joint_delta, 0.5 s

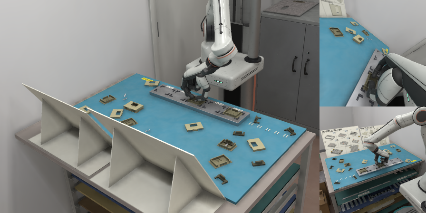R joints -39 20 110 -56 93 114, 472 180 39, 0 0 -100, 0 -100 0, 3, tips 24 49 155, 26 83 157, 9 63 94, -14 57 86, -31 58 76. Torso joints 427. Base. Camera 1700 1137 904, -63 -60 -50, -66 75 -7

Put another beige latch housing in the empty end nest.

R492456529497520490499t500499500i500501500m499498508r500498505l501499505 B500500500
